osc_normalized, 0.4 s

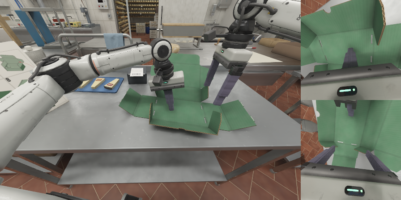R 531 -157 927, -5 0 -100, 100 5 -5, 128. L 498 -6 835, 2 -27 -96, -4 96 -27, 0. Base. Head 13 41. Camera 149 19 1172, 74 16 -66, 22 -98 0

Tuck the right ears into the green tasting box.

[-0.252, -0.012, -0.036, -0.006, 0.082, 0.009, -1.00, 0.000, 0.000, 0.000, 0.000, 0.000, 0.000, 1.00, 0.000, 0.000, 0.000, 0.000, 0.000]
